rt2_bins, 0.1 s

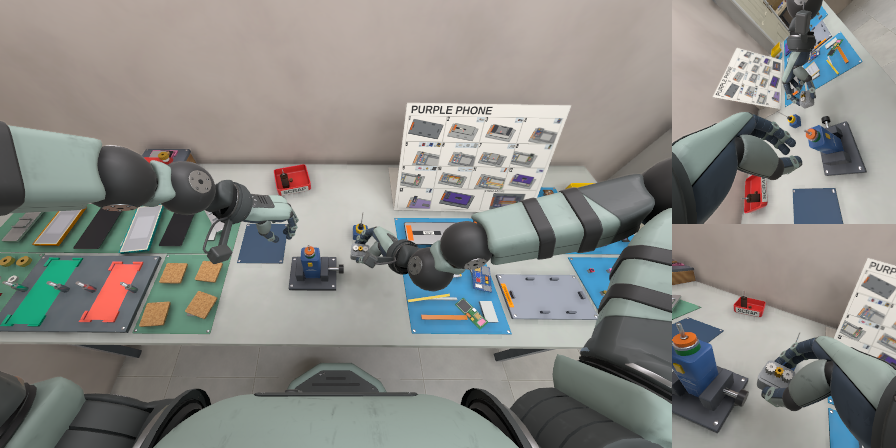R 409 -58 107, 7 56 -83, 99 -13 0, 30, tips 13 18 104, 20 60 105, 5 60 105, -8 36 47. L 394 107 200, 0 0 -100, -49 87 0, 12, tips 13 -27 105, 19 -52 106, 5 -51 106, -8 -34 55. Base. Head 0 55. Camera 126 -1 624, 57 0 -82, 0 -100 0

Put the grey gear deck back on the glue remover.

0 127 141 141 128 128 131 208 128 128 128 128 128 128 128 128 128 128 128 128 128 128 128 128 128 128 218 128 128 128 128 128 128 128 128 128 128 128 128 128 128 128 128 128
